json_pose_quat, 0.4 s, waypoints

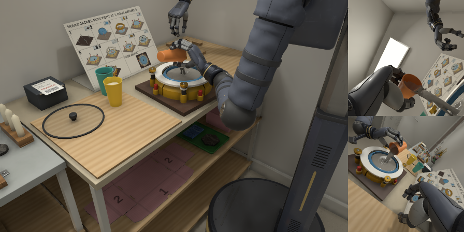R 600 -268 973, 0 0 -100, 14 99 0, 40, tips 14 19 124, 24 74 125, 6 75 125, -10 40 66, -21 39 60. L 476 1 974, 97 10 -20, -22 26 -94, 49, tips 15 -16 124, 21 -81 125, 4 -79 125, -13 -77 122, -28 -76 109. Base. Camera -28 913 1396, 41 -72 -56, -87 -49 -1
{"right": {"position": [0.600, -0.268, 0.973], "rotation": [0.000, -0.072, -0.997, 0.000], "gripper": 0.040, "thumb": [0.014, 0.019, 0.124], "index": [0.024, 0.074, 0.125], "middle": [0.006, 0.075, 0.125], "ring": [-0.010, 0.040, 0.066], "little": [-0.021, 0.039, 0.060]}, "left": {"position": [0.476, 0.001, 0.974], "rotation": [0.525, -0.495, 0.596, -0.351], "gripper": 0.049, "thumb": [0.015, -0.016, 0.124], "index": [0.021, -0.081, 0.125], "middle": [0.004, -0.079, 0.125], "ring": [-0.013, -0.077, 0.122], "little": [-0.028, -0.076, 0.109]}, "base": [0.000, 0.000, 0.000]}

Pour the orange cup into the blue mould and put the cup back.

{"right": {"gripper": 0.041}, "left": {"position": [0.474, -0.008, 0.978], "rotation": [0.584, -0.437, 0.610, -0.309], "gripper": 0.034, "thumb": [0.016, -0.030, 0.122], "index": [0.021, -0.072, 0.124], "middle": [0.004, -0.076, 0.124], "ring": [-0.012, -0.075, 0.121], "little": [-0.027, -0.076, 0.109]}}
